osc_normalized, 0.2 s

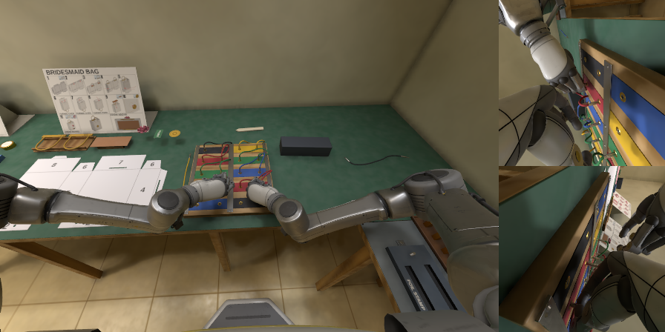R 558 -64 37, 86 -21 -47, 24 97 0, 0, tips 18 42 123, 19 57 124, 7 48 68, -11 47 60. L 550 91 81, 88 -1 -48, 1 100 0, 20, tips 16 -26 122, 17 -76 124, 7 -48 80, -11 -44 71. Base. Head -2 49. Camera 131 -2 629, 66 -3 -75, -4 -100 0

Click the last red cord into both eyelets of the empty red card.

[-0.001, -0.002, 0.013, 0.000, 0.000, 0.000, 1.00, -0.019, -0.140, 0.081, -0.031, 0.128, 0.099, 0.000, 0.000, 0.000, 0.000, 0.000, 0.000, 0.015, 0.038, 0.006, -0.041, 0.065, 0.063, 0.61, 0.000, 0.000, 0.000, 0.000, 0.000, 0.000, 0.000, 0.000, 0.000, 0.000, 0.000, 0.000, 0.000, 0.000, 0.000, 0.000, 0.000]
